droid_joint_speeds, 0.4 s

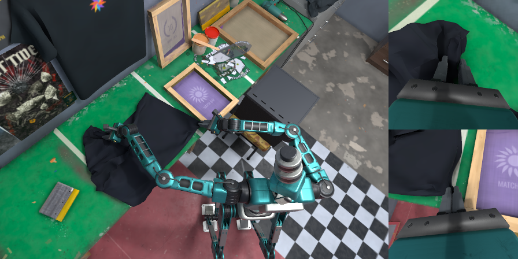R joints 93 -16 -92 68 -109 44 31, 452 308 65, 33 66 -67, 89 -45 0, 6. L joints 56 78 -49 50 -133 61 51, 404 827 22, 19 67 -72, 96 -28 0, 28. Torso joints 9. Camera -128 555 1319, 39 -15 -91, -5 -99 14

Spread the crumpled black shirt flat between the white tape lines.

[0.00, 0.00, 0.00, 0.00, 0.00, 0.00, 0.00, 0.95, 0.00, 0.00, 0.00, 0.00, 0.00, 0.00, 0.01, 0.88, 0.000]
